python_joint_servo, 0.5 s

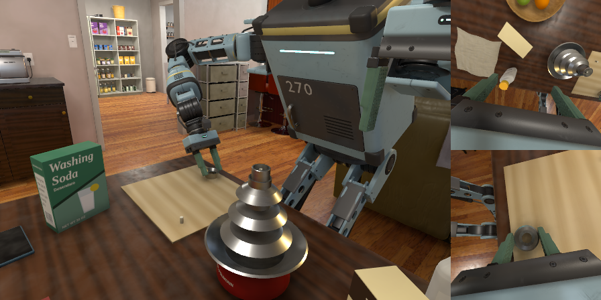R joints 112 62 -122 126 83 -32 142, 341 -180 32, -4 54 -84, 100 8 0, 48. L joints 138 69 -89 107 101 -104 40, 464 386 327, 0 0 -100, 0 -100 0, 110. Torso joints 346. Camera 798 474 407, -57 -74 -36, -79 61 3
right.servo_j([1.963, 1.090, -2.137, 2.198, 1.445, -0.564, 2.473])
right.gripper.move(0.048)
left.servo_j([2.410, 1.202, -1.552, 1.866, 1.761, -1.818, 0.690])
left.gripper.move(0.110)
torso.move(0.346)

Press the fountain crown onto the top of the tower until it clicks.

right.servo_j([2.057, 1.119, -2.145, 2.261, 1.490, -0.614, 2.494])
right.gripper.move(0.036)
left.servo_j([2.409, 1.203, -1.552, 1.867, 1.761, -1.817, 0.689])
